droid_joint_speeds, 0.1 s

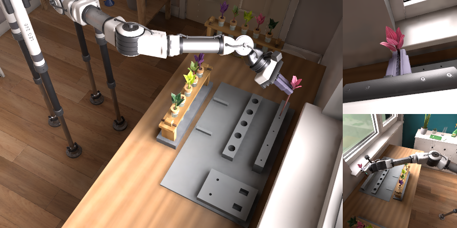R joints -3 94 -98 55 51 -41 57, 994 419 997, 79 36 -50, 42 -91 0, 5. Torso joints 630. Base. Camera 1359 -372 1880, -47 37 -80, 60 80 1

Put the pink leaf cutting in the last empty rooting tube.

[0.29, 0.14, 0.08, 0.57, -0.10, -0.25, 0.21, 0.94, -0.001, 0.000, 0.000, 0.00]
